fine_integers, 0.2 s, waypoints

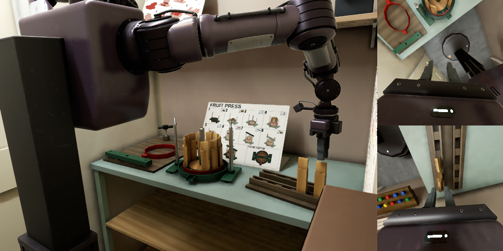R 495 -499 185, -1 0 -100, 98 -20 -1, 20. L 332 135 479, 0 0 -100, -63 -78 0, 34. Base. Camera -394 -600 495, 80 55 -23, 55 -83 -5
49471,-49863,18505,-24333,-19852,109,1984,33229,13543,47915,-29616,10468,-17,3410,0,0,0

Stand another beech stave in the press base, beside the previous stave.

49465,-49671,15986,-24428,-19738,70,1984,33210,13484,47929,-29647,10475,-146,3410,3,6,1
